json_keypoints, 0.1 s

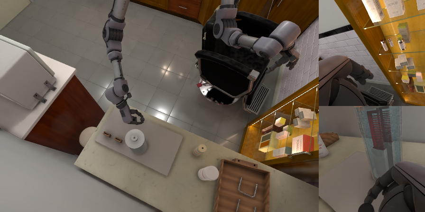R 474 -388 68, 21 67 -71, 91 -40 -11, 10, tips 14 27 124, 22 60 125, 5 44 64, -12 42 57, -27 39 52. L 557 285 379, 11 -5 -99, -5 -100 5, 96, tips 15 12 123, 26 -105 124, 5 -106 125, -16 -106 122, -40 -102 103. Base. Camera 829 -397 1054, -37 13 -92, 33 94 0
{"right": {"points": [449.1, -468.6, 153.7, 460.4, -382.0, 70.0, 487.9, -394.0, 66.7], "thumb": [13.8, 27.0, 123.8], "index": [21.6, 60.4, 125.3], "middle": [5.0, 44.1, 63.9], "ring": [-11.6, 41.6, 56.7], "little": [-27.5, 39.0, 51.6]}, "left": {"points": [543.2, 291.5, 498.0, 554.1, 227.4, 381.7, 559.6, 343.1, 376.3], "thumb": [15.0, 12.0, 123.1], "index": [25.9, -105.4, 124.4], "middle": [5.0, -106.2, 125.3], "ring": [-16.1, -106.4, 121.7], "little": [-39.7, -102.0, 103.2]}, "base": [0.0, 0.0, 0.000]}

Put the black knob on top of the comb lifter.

{"right": {"points": [451.9, -471.9, 195.8, 472.4, -387.9, 111.9, 490.1, -396.8, 109.8], "thumb": [17.0, 41.9, 119.2], "index": [20.6, 44.3, 119.0], "middle": [5.0, 44.0, 63.7], "ring": [-11.6, 42.4, 55.9], "little": [-27.3, 39.3, 51.1]}, "left": {"points": [543.0, 291.3, 497.8, 553.9, 227.2, 381.5, 559.4, 343.0, 376.1]}, "base": [0.2, -0.1, 0.000]}
